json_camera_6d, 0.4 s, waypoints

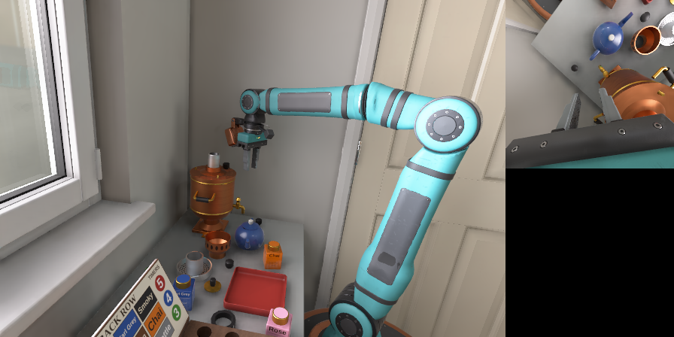R -8 -9 1061, -8 95 31, -64 19 -75, 34. Camera 558, 8 -95 -30
{"arm": {"position": [-0.008, -0.009, 1.061], "rotation": [0.765, 0.257, -0.590, -0.639, 0.186, -0.747], "gripper": 0.034}}

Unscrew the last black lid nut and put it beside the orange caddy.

{"arm": {"position": [-0.076, -0.088, 1.058], "rotation": [0.673, 0.278, -0.686, -0.735, 0.148, -0.661], "gripper": 0.034}}
